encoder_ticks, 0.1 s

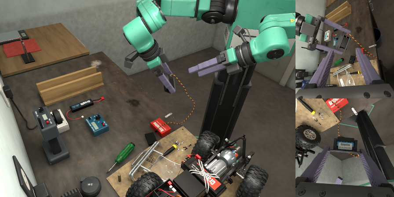R joints -40 89 49 108 125 -101 -76, 341 -325 240, -23 49 -84, -97 -20 14, 73. L joints 109 10 -99 102 131 -30 110, 355 -241 301, -18 -78 -60, -65 55 -53, 54. Torso joints 878. Camera 997 -299 699, -76 -12 -64, -18 98 2
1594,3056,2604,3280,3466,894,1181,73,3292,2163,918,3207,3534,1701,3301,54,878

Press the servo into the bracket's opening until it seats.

1625,2911,2628,3289,3450,901,1068,63,3254,2183,878,3239,3575,1824,3411,56,878
